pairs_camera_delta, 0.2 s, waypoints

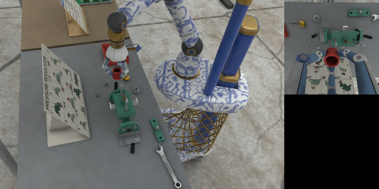R -110 -102 1125, -7 66 75, -24 72 -65, 37, tips 0 -26 147, 23 13 146, -23 14 147. Base. Camera 1063, 7 -65 -76

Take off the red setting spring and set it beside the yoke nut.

position x=-24 y=-21 z=+40 rotation rx=+0.3 ry=+0.0 rz=+0.0 grip=-15 thumb thumb_x=+0 thumb_y=+7 thumb_z=-2 index index_x=-7 index_y=-4 index_z=-3 middle middle_x=+7 middle_y=-6 middle_z=-3 | base forward=+0 left=+0 turn_left=+0.0
